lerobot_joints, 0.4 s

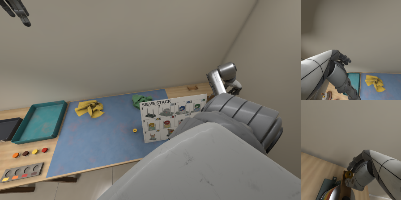R joints -17 36 45 93 0 -108 89, 122 -818 185, 0 0 -100, -74 -67 0, 25, tips 15 30 134, 25 71 135, 7 72 135, -12 67 131. L joints 106 29 -61 84 71 -98 73, 691 -61 670, 0 0 -100, -100 0 0, 104, tips 9 10 133, 25 -112 135, 6 -113 135, -11 -113 131. Torso joints 891. Base. Head -43 52. Camera 109 -56 783, 45 -43 -79, -69 -73 0
{"right_j1.pos": -16.5, "right_j2.pos": 36.2, "right_j3.pos": 44.8, "right_j4.pos": 93.2, "right_j5.pos": -0.1, "right_j6.pos": -107.7, "right_j7.pos": 88.6, "right_grip.pos": 24, "right_thumb_x.pos": 15.3, "right_thumb_y.pos": 30.3, "right_thumb_z.pos": 133.8, "right_index_x.pos": 25.4, "right_index_y.pos": 71.1, "right_index_z.pos": 135.4, "right_middle_x.pos": 6.7, "right_middle_y.pos": 72.0, "right_middle_z.pos": 135.4, "right_ring_x.pos": -11.5, "right_ring_y.pos": 67.2, "right_ring_z.pos": 131.4, "left_j1.pos": 106.5, "left_j2.pos": 29.4, "left_j3.pos": -61.1, "left_j4.pos": 83.5, "left_j5.pos": 71.1, "left_j6.pos": -97.6, "left_j7.pos": 73.4, "left_grip.pos": 100, "left_thumb_x.pos": 8.8, "left_thumb_y.pos": 9.9, "left_thumb_z.pos": 133.1, "left_index_x.pos": 24.9, "left_index_y.pos": -112.4, "left_index_z.pos": 134.9, "left_middle_x.pos": 6.5, "left_middle_y.pos": -112.6, "left_middle_z.pos": 135.3, "left_ring_x.pos": -11.3, "left_ring_y.pos": -113.2, "left_ring_z.pos": 131.3, "t1.pos": 890.6, "forward.pos": 0.0, "left.pos": 0.0, "turn_left.pos": 0.0, "pan.pos": -43.4, "tilt.pos": 51.6}

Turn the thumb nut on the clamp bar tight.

{"right_j1.pos": -19.4, "right_j2.pos": 35.6, "right_j3.pos": 44.4, "right_j4.pos": 96.2, "right_j5.pos": 2.0, "right_j6.pos": -103.5, "right_j7.pos": 83.7, "right_grip.pos": 29, "right_thumb_x.pos": 15.3, "right_thumb_y.pos": 27.4, "right_thumb_z.pos": 133.8, "right_index_x.pos": 25.4, "right_index_y.pos": 73.1, "right_index_z.pos": 135.4, "right_middle_x.pos": 6.7, "right_middle_y.pos": 74.1, "right_middle_z.pos": 135.4, "right_ring_x.pos": -11.5, "right_ring_y.pos": 73.2, "right_ring_z.pos": 131.4, "left_j1.pos": 106.5, "left_j2.pos": 29.4, "left_j3.pos": -61.1, "left_j4.pos": 83.5, "left_j5.pos": 71.1, "left_j6.pos": -97.5, "left_j7.pos": 73.4, "left_grip.pos": 100, "left_thumb_x.pos": 8.8, "left_thumb_y.pos": 9.9, "left_thumb_z.pos": 133.1, "left_index_x.pos": 24.9, "left_index_y.pos": -112.4, "left_index_z.pos": 134.9, "left_middle_x.pos": 6.5, "left_middle_y.pos": -112.6, "left_middle_z.pos": 135.3, "left_ring_x.pos": -11.3, "left_ring_y.pos": -113.2, "left_ring_z.pos": 131.3, "t1.pos": 890.6, "forward.pos": 0.0, "left.pos": 0.1, "turn_left.pos": 0.0, "pan.pos": -43.4, "tilt.pos": 51.6}
